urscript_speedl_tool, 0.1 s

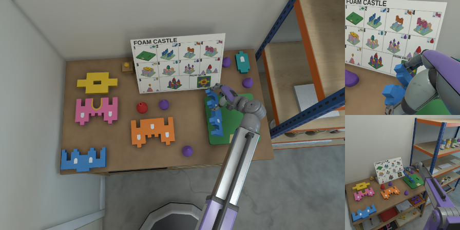R 176 1038 381, -59 81 -4, -7 0 100, 80, tips 15 0 122, 24 96 121, 6 94 123, -8 28 65, -17 30 57. Base. Camera 2004, 0 96 28, 100 0 0

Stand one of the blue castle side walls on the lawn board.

speedl(in_tool([-0.050, -0.008, -0.063, -0.01, 0.73, -0.01]), a=5)
rq_move(74)
set_thumb([0.000, 0.000, 0.000])
set_index([0.000, 0.000, 0.000])
set_middle([0.000, 0.000, 0.000])
set_ring([0.000, 0.000, 0.000])
set_little([0.000, 0.000, 0.000])
set_base([0.000, 0.000, 0.00])
